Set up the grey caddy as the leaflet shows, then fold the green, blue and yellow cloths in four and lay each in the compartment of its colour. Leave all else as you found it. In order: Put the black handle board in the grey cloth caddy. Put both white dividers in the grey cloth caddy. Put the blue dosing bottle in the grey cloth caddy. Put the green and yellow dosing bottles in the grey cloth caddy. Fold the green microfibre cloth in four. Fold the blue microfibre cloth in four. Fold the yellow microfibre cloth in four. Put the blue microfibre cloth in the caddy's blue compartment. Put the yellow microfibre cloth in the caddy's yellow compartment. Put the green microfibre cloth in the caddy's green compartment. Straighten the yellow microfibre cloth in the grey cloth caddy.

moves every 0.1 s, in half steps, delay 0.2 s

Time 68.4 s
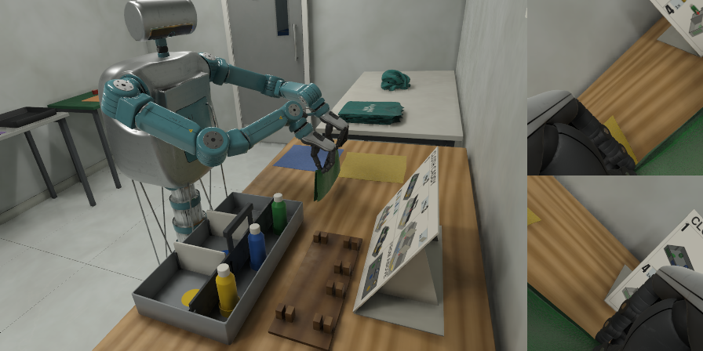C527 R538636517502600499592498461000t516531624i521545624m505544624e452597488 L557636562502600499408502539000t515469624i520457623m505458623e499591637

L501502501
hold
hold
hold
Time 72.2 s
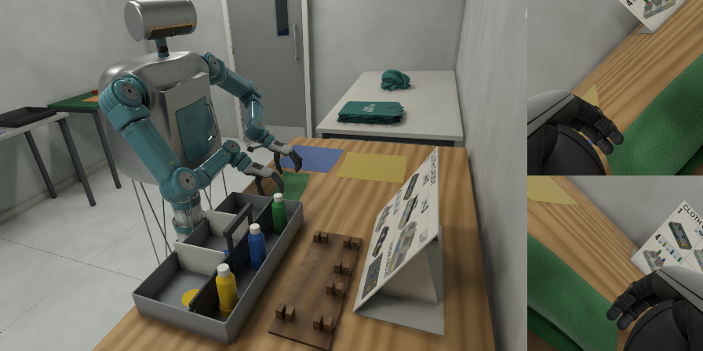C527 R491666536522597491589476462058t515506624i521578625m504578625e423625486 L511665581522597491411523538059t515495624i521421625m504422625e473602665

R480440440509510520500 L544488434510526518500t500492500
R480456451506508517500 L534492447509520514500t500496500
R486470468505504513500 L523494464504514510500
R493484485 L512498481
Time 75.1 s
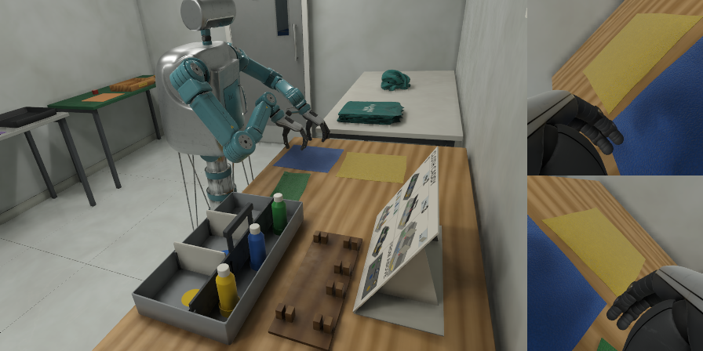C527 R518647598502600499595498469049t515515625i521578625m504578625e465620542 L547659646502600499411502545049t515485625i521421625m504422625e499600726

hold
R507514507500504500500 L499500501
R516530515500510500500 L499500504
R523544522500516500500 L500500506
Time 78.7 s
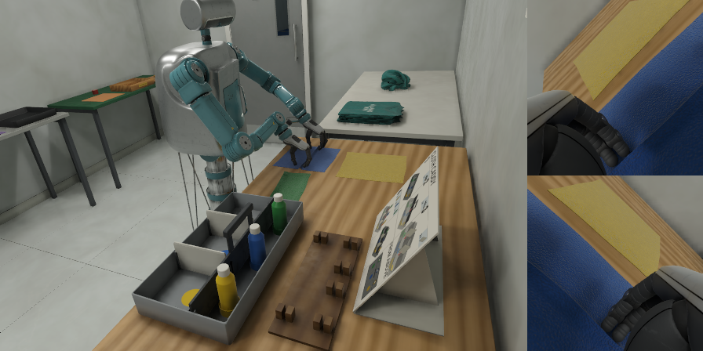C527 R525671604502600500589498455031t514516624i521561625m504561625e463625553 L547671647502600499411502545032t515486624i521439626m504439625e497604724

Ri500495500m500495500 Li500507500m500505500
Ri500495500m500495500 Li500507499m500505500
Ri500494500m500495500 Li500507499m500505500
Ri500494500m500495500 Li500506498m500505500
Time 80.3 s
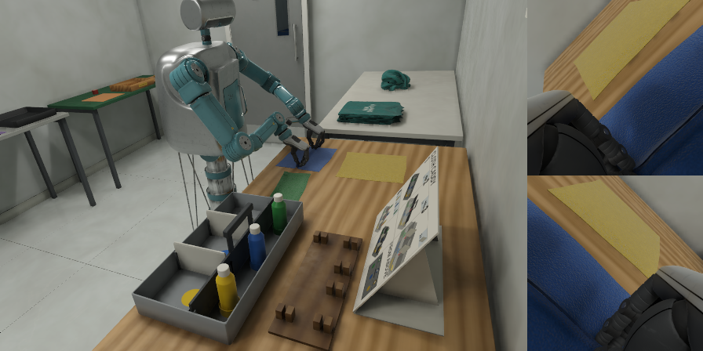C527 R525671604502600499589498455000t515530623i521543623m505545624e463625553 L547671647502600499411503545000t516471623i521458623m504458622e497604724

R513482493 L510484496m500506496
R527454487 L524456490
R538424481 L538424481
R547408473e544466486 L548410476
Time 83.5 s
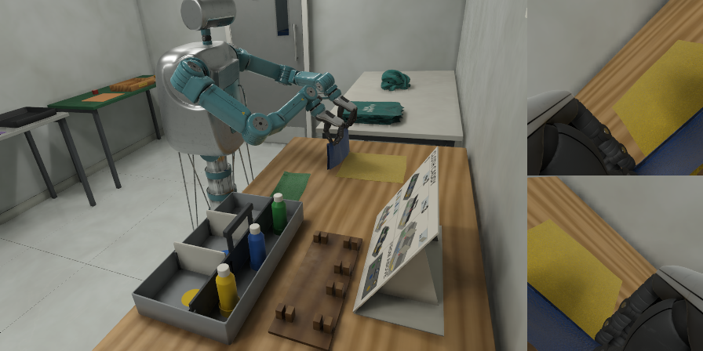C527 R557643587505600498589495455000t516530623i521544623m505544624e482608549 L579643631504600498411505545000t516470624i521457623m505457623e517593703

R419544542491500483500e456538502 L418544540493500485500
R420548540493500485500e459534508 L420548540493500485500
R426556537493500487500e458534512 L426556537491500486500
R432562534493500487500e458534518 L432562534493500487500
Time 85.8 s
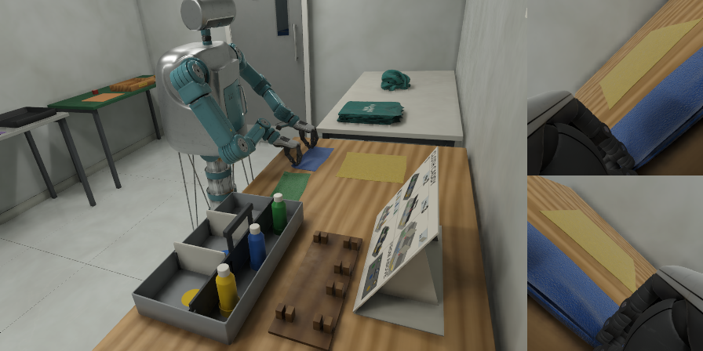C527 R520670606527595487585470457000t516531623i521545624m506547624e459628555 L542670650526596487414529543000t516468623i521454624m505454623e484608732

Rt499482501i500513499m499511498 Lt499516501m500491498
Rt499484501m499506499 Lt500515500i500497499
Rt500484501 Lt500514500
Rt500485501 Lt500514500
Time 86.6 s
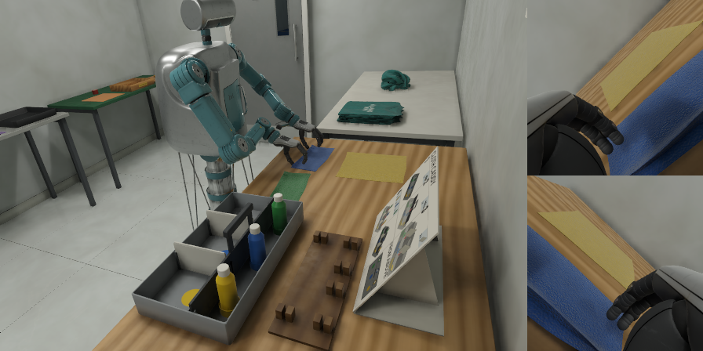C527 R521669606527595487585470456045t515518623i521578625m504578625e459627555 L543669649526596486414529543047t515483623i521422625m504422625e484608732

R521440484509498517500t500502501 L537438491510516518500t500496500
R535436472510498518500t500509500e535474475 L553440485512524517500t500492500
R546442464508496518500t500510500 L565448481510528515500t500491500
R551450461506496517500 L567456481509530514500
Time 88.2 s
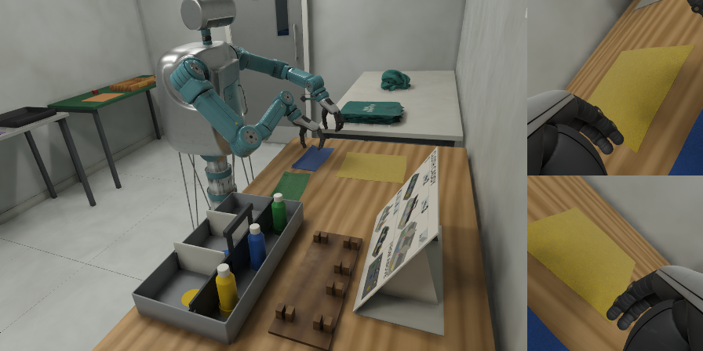C527 R536646594503600500591497459049t515515624i521578625m504578625e472618546 L565646644502600498432503573048t515485624i521422625m504422625e510588723

B551505500
R500500500 B549505500
B541504500
B527503500
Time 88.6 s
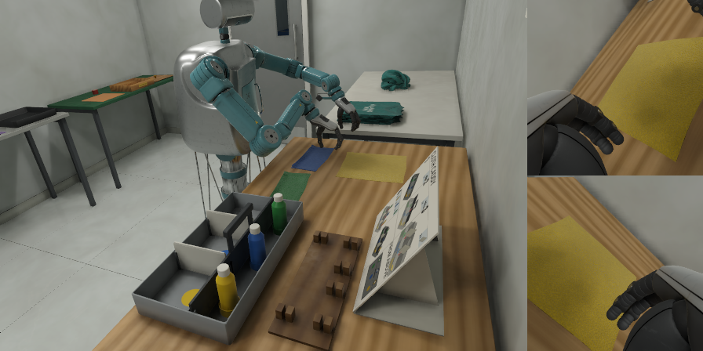C527 R557647592503600500591497459049t515515624i521578625m504578625e489618544 L586647641502600498432503573048t515485624i521422625m504422625e527588721

B511501500
hold
hold
hold
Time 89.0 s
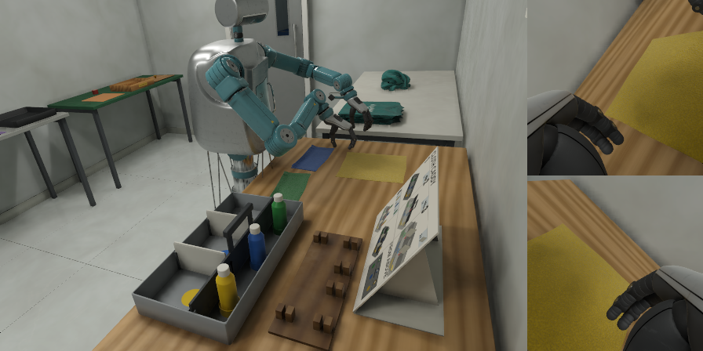C527 R567647590502600500591498459049t515515624i521578625m504578625e502618542 L596647640501600498432503573048t515485624i521422625m504422625e540588719

hold
hold
hold
R512506487 L507506484500494500500
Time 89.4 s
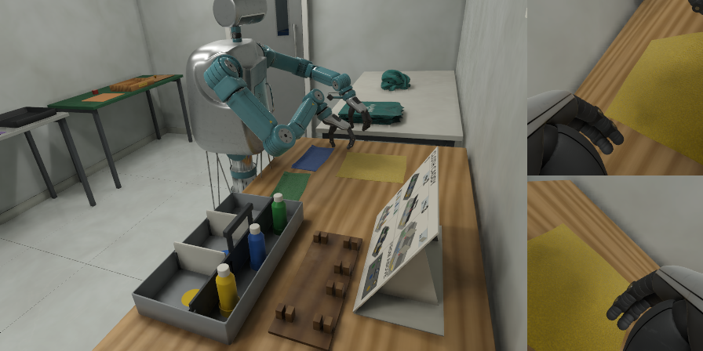C527 R566647590503600500591497459049t515515624i521578625m504578625e501618542 L595647640502600498432503573048t515485624i521422625m504422625e539588720

R529514472 L516514468500486500500
R544522456500498500500 L524522448500478500500
R554528446 L531528436500472500500
R559530443500498500500 L534530430500470500500
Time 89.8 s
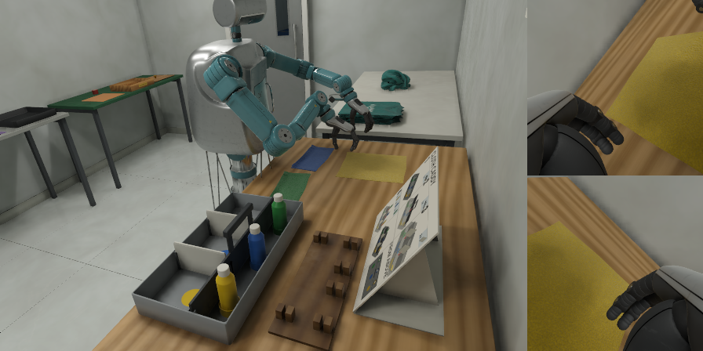C527 R568648588502600499591498459049t515515624i521578625m504578625e501617541 L597648637502600498428503570048t515485624i521422625m504422625e541590716

R561530442500498500500 L535530428501470499500
R555528445 L534528433501472499500
R551526449500498500500 L530526440501474499500
R539520462e513484493 L522520454500480500500
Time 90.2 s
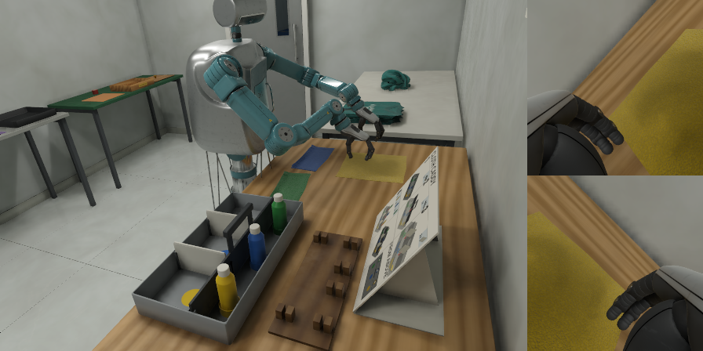C527 R582655574502600499592498460049t515515624i521578625m504578625e502615537 L605655621501600499414502551048t515485624i521422625m504422625e545597699

R526512475 L515514470500486500500
R512506487 L508506486
hold
hold
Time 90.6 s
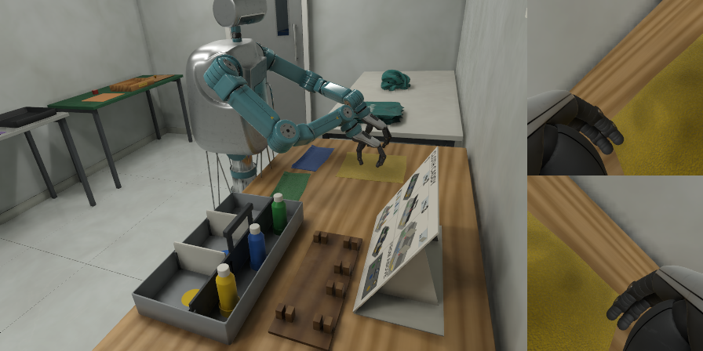C527 R590659567501600499592498461049t515515624i521578625m504578625e505612535 L609659612501600499408501539048t515485624i521422625m504422625e547600684

R500500500
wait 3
R499498501 L499500501
hold
hold
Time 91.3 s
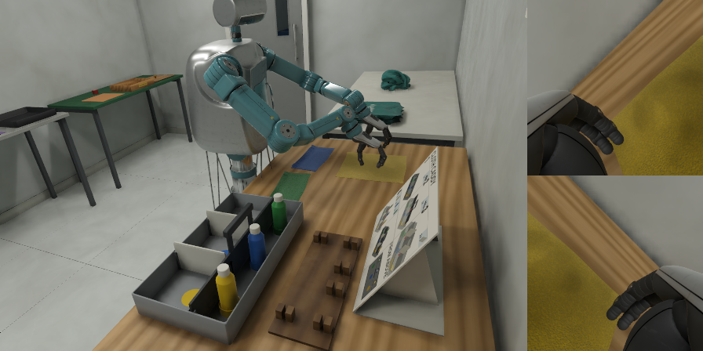C527 R590659567502600499592498461049t515515624i521578625m504578625e505612535 L609659612502600499408502539048t515485624i521422625m504422625e547600683

hold
R500524500 L501522499
R503546500 L501544499
R501550499 L501550499
R500542500 L501540499
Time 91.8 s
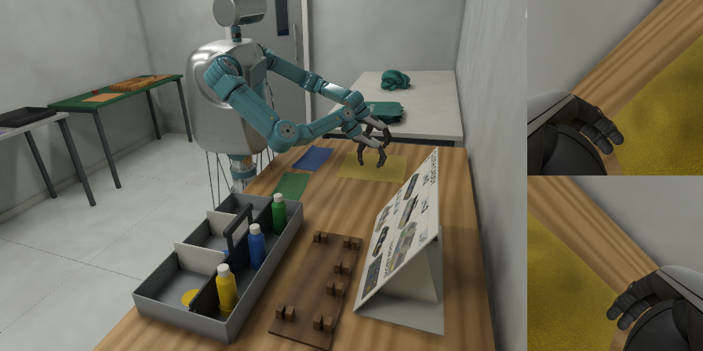C527 R590661567502600499592498461049t515515624i521578625m504578625e505612536 L609661612502600499408502539048t515485624i521422625m504422625e546601683

R500534500 L500534500
R500526500 L500526500
R500516500 L500514500
hold
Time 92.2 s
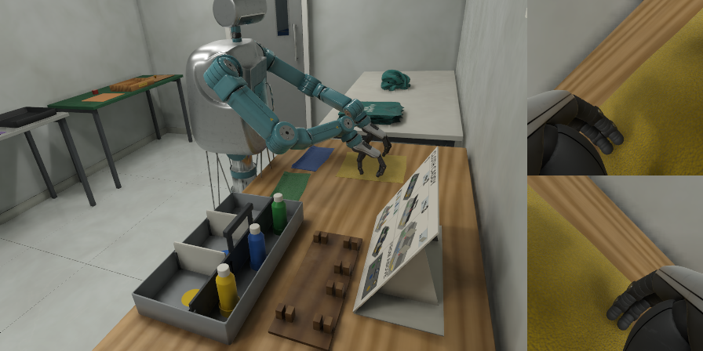C527 R590670567502600499592498461049t515515624i521578625m504578625e504614539 L609670612501600499408502539048t515485624i521422625m504422625e544604679

L500508503501498499500
Le503498503
hold
Rt502501500 L501508501
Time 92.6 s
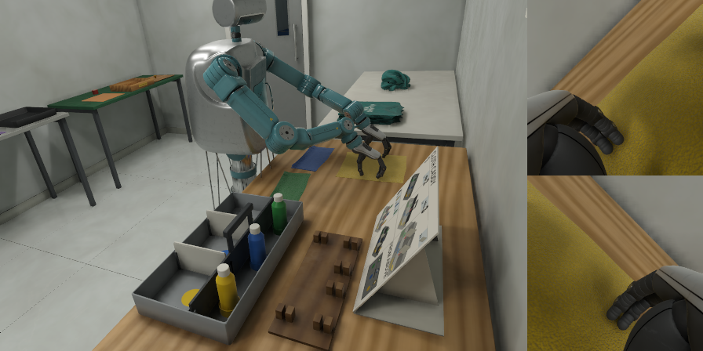C527 R590671567502600500592498461049t514515624i521578625m504578625e504614539 L609671612502600499408502539048t515485624i521422625m504422625e544604679

Rt501503500i500497500m500498500 Lt501498500i500503500m500503500
Rt501505500i500495500m500496500 Lt500496500i500505500m500505500
Rm500496500 Li500505500m500505500
Ri500496500m500496500 Lt500495500i500505500m500505500
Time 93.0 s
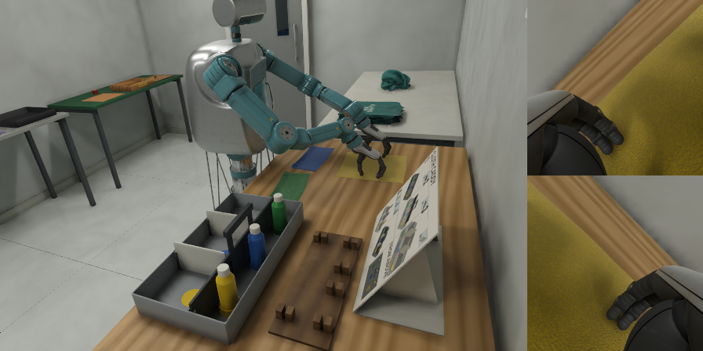C527 R590671567502600500592499461049t514515624i521578625m504578625e504615539 L609671612502600500408502539048t515485624i521422626m504422625e545603679

Ri500496500m500496500 Li500505500m500505500
Ri500496500m500496500 Li500506500m500505500
Rt501500500i500496500m500496500 Lt501495500i500506500m500505500
Ri500496500m500496500 Lt501495500i500506500m500505500
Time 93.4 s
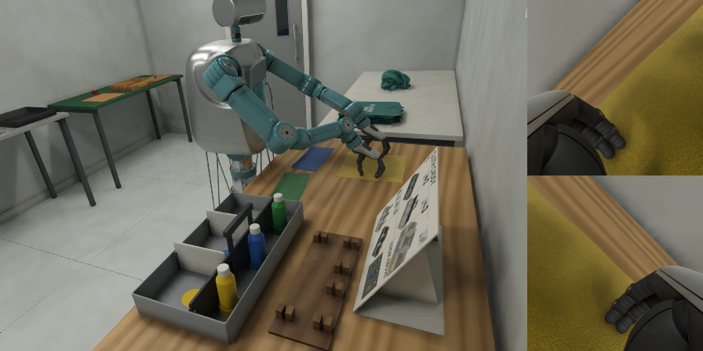C527 R590671567501600500592499461042t514516624i521572625m504573625e504615539 L609671612502600500408502539040t514483624i521429626m504429625e545603679

Ri500496500m500496500 Lt501495500i500506500m500505500
Ri500496500m500496500 Lt501495500i500506500m500505500
Ri500496500m500496500 Lt501494500i500506500m500505500
Ri500496500m500496500 L500508503500500500500i500507500m500505500
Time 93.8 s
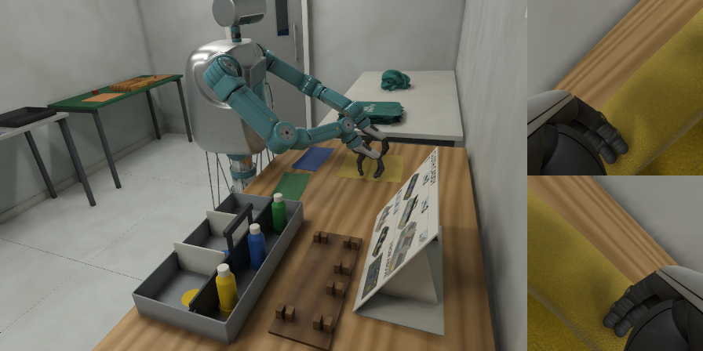C527 R590671567502600500592499461037t514515624i521567625m504568625e504615539 L609671612502600500408502539031t514481624i521436626m504435625e545603679

Ri500496500m500496500 Lt500494500i500507499m500505500
Ri500496500m500496500 Lt500494500i500507499m500505500
Ri500495500m500496500 Lt500494500i500506500m500505500
Ri500495500m500495500 Lt500493500i500505500m500505500
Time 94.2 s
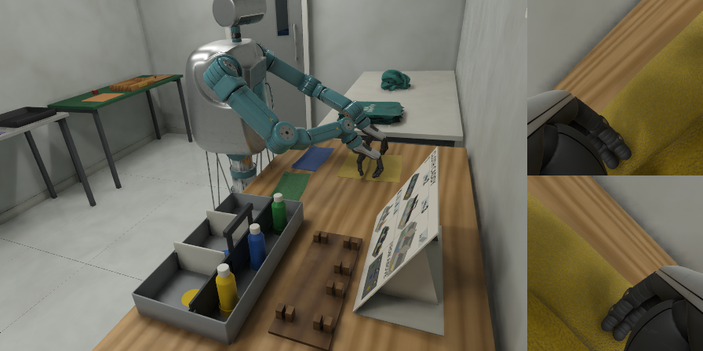C527 R590671567502600500592498461033t514515624i521562625m504563625e504615539 L609671612502600499408502539020t515477624i521443626m504441625e545603679

Ri500495500m500495500 Lt501493500i500506499m500505500
Ri500495500m500495500 Lt501492500m500505500
Ri500495500m500495500 Lt501492500i500503499m500505500
Ri500495500m500495500 Lt500492499m500505499
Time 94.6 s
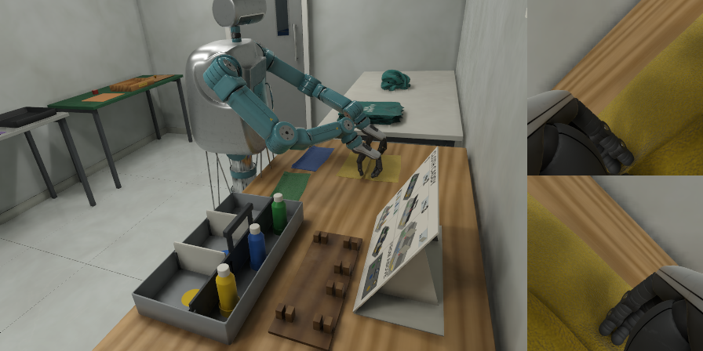C527 R590671567502600500592498461027t514515624i521556625m504557625e504615539 L609671612502600499408502539008t515472625i521450625m504448626e545603679

Ri500495499m500495500 Lt501491498i499504499m500502499
Ri500495499m500495500 Lt502480494i498512495m501506497
Rm500495500 Lt503470488i497519491m501509495
Rt502516499i499494498m500498499 Lt504466485i497520489m501510494
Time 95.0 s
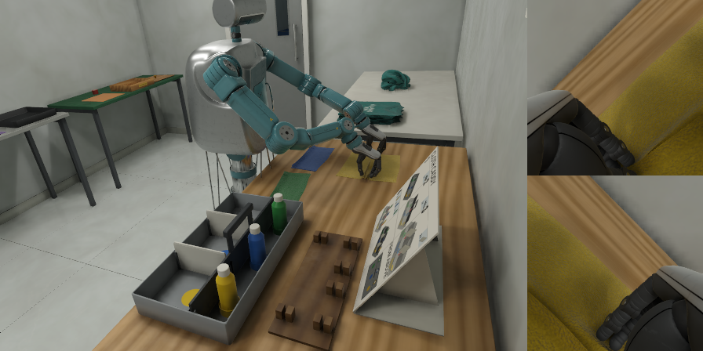C527 R590671567502600500592498461021t514515624i521550625m504551625e504615539 L609671612502600499408502539001t515468625i521452625m504452626e545603679

Rt503528495i498487494m501495496
Rt504537490i497481490m501491495 Lm501509495
Rt503528491m501491496
hold
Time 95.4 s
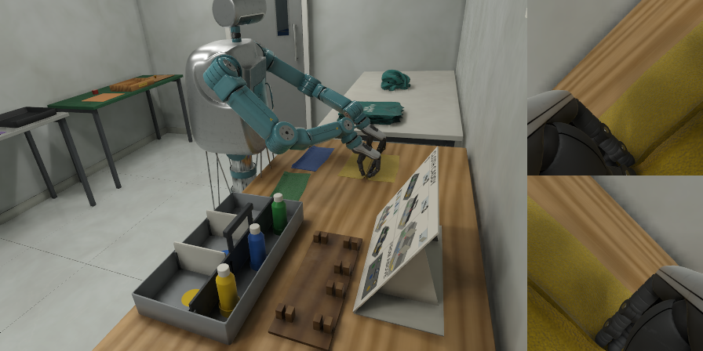C527 R590671567502600500592498461002t515527623i520542623m504546623e504615539 L609671612502600499408502539000t515466625i521453625m503454624e544603679

Rt503528490m501492496
Rt503529489m501494497
hold
hold
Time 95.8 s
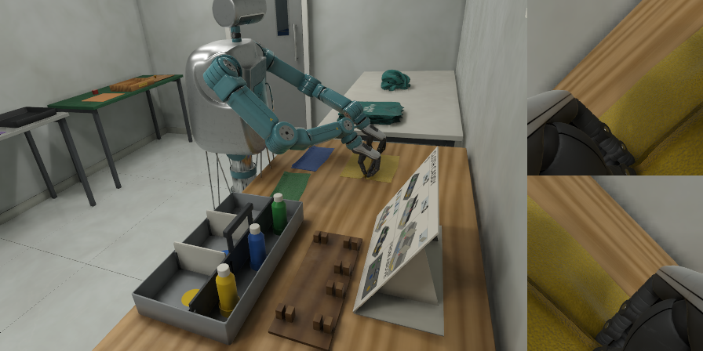C527 R590671567502600500592498461000t516530623i521543623m504543623e504615539 L609671612502600499408502539000t515465625i521453625m505454625e544603679

hold
R503488497m499493495 L503490500
R504464496 L506466500
R510434496e512480481 L511434497
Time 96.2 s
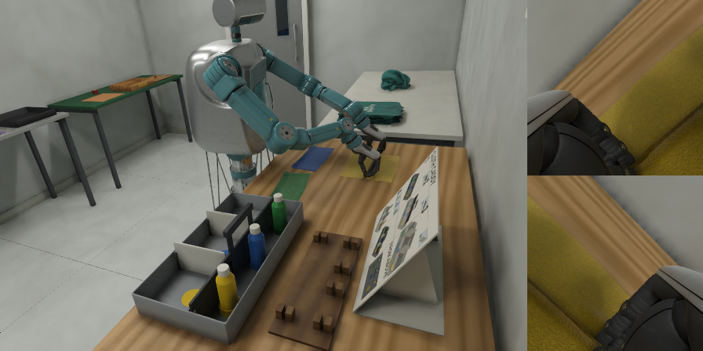C527 R590671567502600500592498461000t516530623i521543623m506544624e504615539 L609671612502600499408502539000t515465625i521453625m505454625e544603679

R510416496t502529489e519472480 L510416496
R517408494e524468484 L517408494
R522410491e527466489 L522410491
R529418487 L528418488
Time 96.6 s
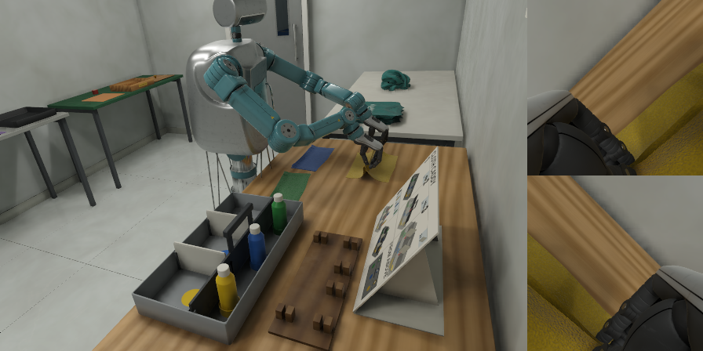C527 R592659566502600499592498461000t516530623i521544623m504543623e506611536 L611659611502600499408502539000t515465625i521453625m505454625e547599681

R532428486 L531428485
R528446488 L528446488
R520464491 L521464492
R510482496 L511482497
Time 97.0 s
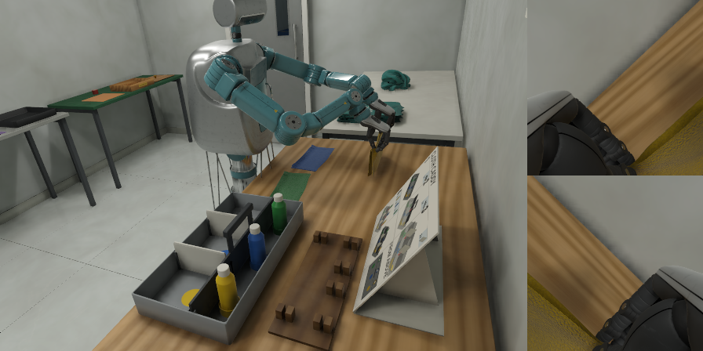C527 R597641564502600499592498461000t516531624i521544624m504543623e512604535 L616641609502600499408502539000t515465625i521453625m505454625e552591679

hold
hold
hold
L500502500
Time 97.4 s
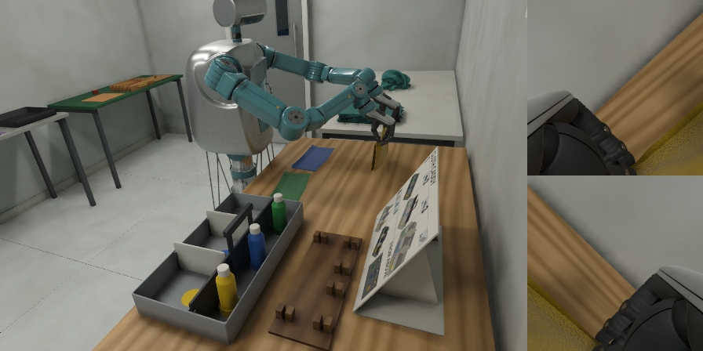C527 R600636563502600499592498461000t516531624i521544624m504543623e514601535 L619636608502600499408502539000t515465625i521453625m505454625e553588677

hold
hold
hold
hold
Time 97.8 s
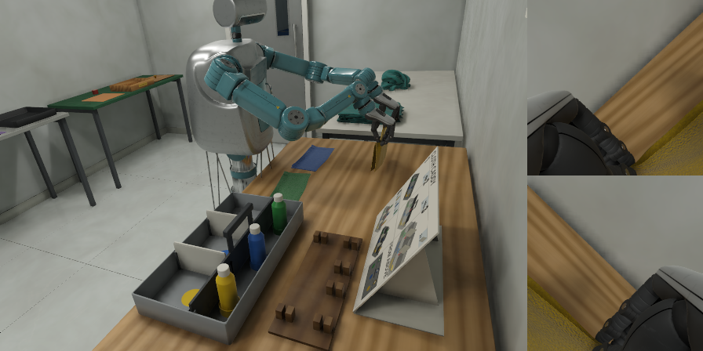C527 R600636563502600499592498461000t516531624i521544624m504543623e514601535 L619636608502600499408502539000t515465625i521453625m505454625e553588677

hold
hold
hold
R486514506 L485514507
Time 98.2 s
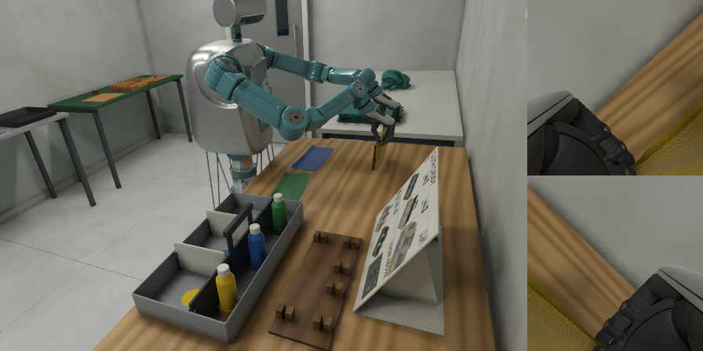C527 R600636563502600499592498461000t516531624i521544624m504543623e514601535 L619636608502600500408502539000t515465625i521453625m505454625e553588677

R466528515 L466528515
R444540524497500494500 L445540523498500496500
R430544530496500490500 L430544530496500490500e475538573
R419546533495500487500 L420544535494500486500
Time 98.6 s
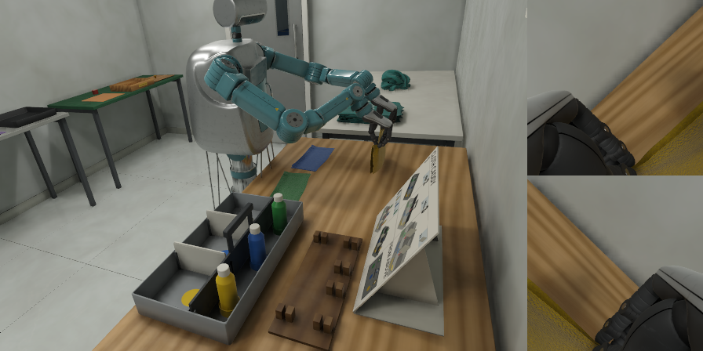C527 R598638563502600499592498461000t516531624i521544624m504543623e512604534 L617638609502600500408502538000t515465625i521453625m505454625e552591680

R417542535493500485500e443542484 L416542536493500485500
R416544536493500485500e445538489 L415546535493500485500
R419548533493500485500 L419548533493500485500
R423558532494500486500 L423556532494500486500
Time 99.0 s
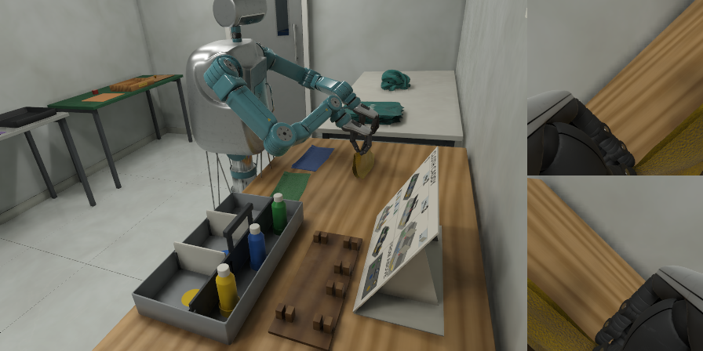C527 R581648571512599495591487461000t516531624i521545624m504543623e500614531 L600648616512599495408513538000t515465625i521453625m505454625e545599696

R429562531494500486500 L429562529494502486500
R434562529494500489500 L436562527495502487500
R441558524496500490500e461524509 L443556525496500490500e454528525
R455544518 L454544520
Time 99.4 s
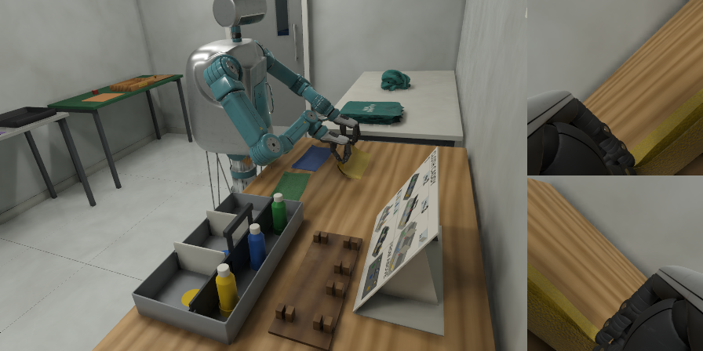C527 R564660578523597491589475462000t516531624i521545624m504543623e488622532 L583660623523597490411525537000t515465625i521453625m505454625e533609707

R469528512 L468528514500500497500
R485514507 L485514507
R494504503
hold
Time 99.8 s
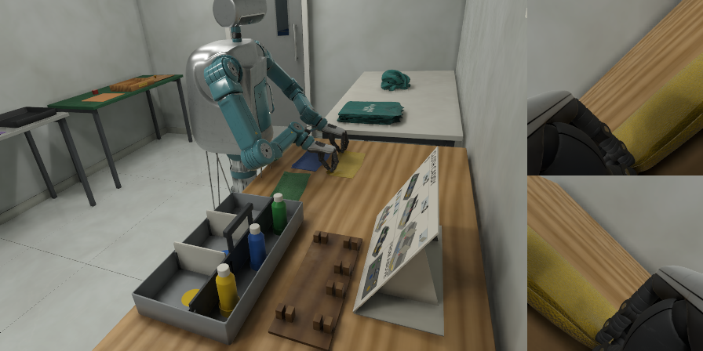C527 R554669582527596489588470463000t516531624i521545624m504543623e481626533 L573669627528595488412530537000t515465625i521453625m505454625e525613712

hold
Rt502527490m501494497 Li497520490
Rt501518494i499495497m500504500 Lt502480492i499508496m499499498
Rt499497500i501519504m499521503 Lt500503499i500483503m498481502
Rt499482501i501535503m499534503 Lt500520500i500472502m499471501
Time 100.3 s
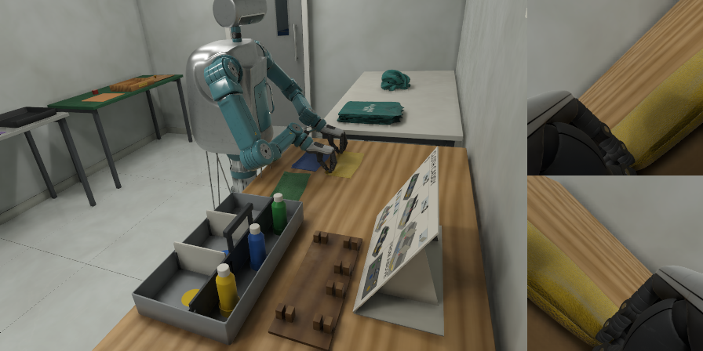C527 R554670582527596489588471463000t516531624i521545624m504543623e481626534 L573670627528595489412530537000t515465625i521453625m505454625e524614712

Rt499476502i500530501m500532502 Lt500526501i499469500m500469501
Ri499516498m501519499 Lt500520500i499481498m500482499
Rt500484500i500508498m501508499 Lt500515500i499490499
Rt500486499 Lt499513500i500497500m500498500
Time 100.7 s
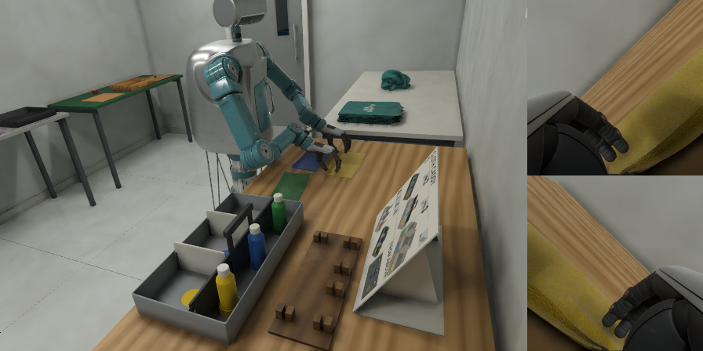C527 R554669582527596489588470463028t515526624i522569627m503569626e481626534 L573669627528595489412530537026t516473624i522433627m504432626e524614712

Rt500486499i500503500 Lt499513500
Rt500486500 Lt499513500
R499504501t500487500 L499502501501500501500t500513500
R499484501502500507500 L499482501504500507500
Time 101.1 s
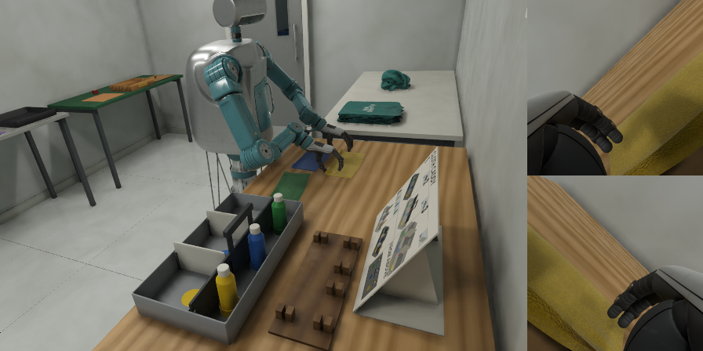C527 R554669582527596489588471463051t515516623i521581625m504581625e481626534 L573669627528595488412530537050t515484623i521419626m504419625e525614712

R501466501505498513500t499489501 L499460501506502514500t500510501
R509456503503486514500t500501501 L493446499507514513500t500499501
R512464508502474513500t500507501 L484446496507528510500t500493501
R514480511500468508500t500509500e522476474 L479456496506534506500t500492500e525454526
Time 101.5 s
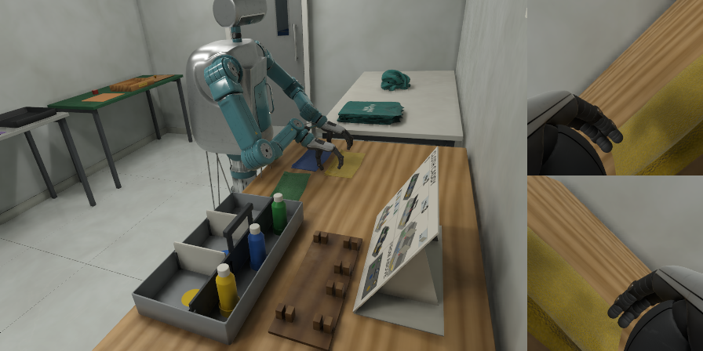C527 R554665582523597491589475463063t515504624i521582625m504581625e482626533 L573665627523597491411524538062t515496624i521419626m504419625e527611713

R514492514500466506500e519476474 L477466498504536504500
R514498514499466504500e516478477 L477472498504536504500t500497500
R514498514499466504500 L477472495504536501500
R516500512499466504500 L476474496504534501500
